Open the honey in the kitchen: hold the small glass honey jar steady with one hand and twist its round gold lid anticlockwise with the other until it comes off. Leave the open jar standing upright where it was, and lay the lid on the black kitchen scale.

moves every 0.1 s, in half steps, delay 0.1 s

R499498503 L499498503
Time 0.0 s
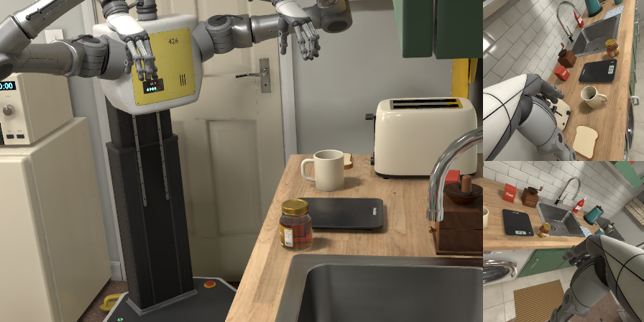C519 R432577651500600500556500417104t509490633i525612635m507613635r489613631e343559643 L532582710500600500444500583104t509510633i525388635m506387635r489387631e571566790

R502502499501500497500
R507508488501502494500e491502504
R515522473507506488500e483516504
R527534458509510482500e484532501
R537546441512512475500
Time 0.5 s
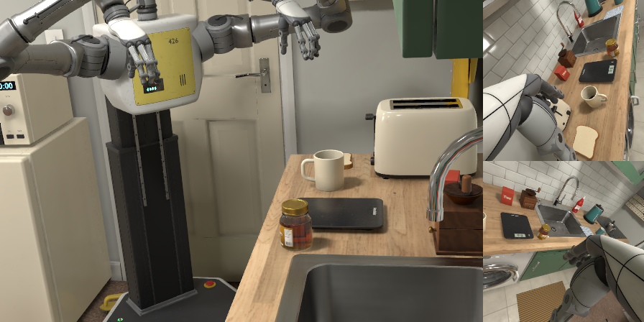C519 R435580648506600503553500415104t509490633i525612635m507613635r489613631e342560644 L532582710500600500444500583104t509510633i525388635m506387635r489387631e571566790

R546554428513514469500 L497498499
R550560423514516467500
R550562423515516466500
R551562425515516466500
R550562423514518467500
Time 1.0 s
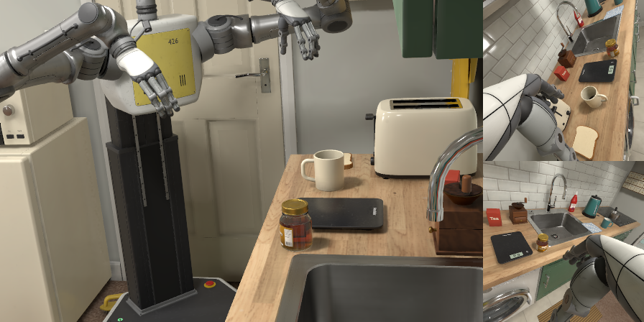C519 R449594629533593514542499409104t509490633i525612635m506613635r489613631e339575643 L532582710500600500444500583104t509510633i525388635m506387635r489387631e571566790

R551564425513518465500
R551564425511518463500 L499500503
R551564425509518463500
R552564427507516464500
R552566427507516464500
